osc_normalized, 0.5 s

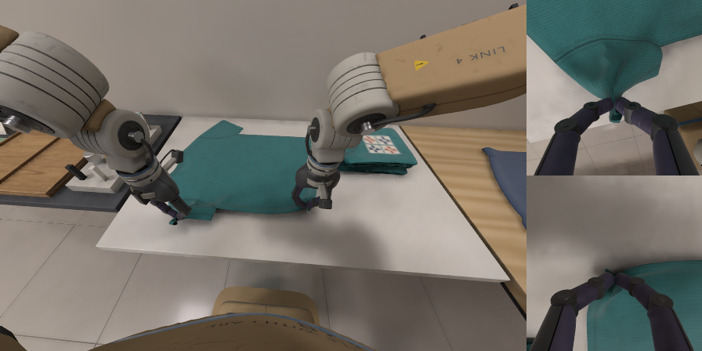R 366 -90 40, 0 0 -100, -1 100 0, 0, tips 0 -8 146, 0 8 147. L 297 231 64, 0 -1 -100, -24 -97 1, 0, tips 0 8 146, 0 -8 146. Base. Head 5 49. Camera 112 7 445, 65 5 -76, 8 -100 0

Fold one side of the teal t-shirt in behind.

[0.105, -0.002, 0.105, 0.000, 0.000, 0.000, 1.00, 0.000, 0.000, 0.000, 0.000, 0.000, 0.000, 0.216, -0.002, 0.213, 0.001, 0.004, 0.106, 1.00, 0.000, 0.000, 0.000, 0.000, 0.000, 0.000, 0.000, 0.000, 0.000, 0.000, 0.000]
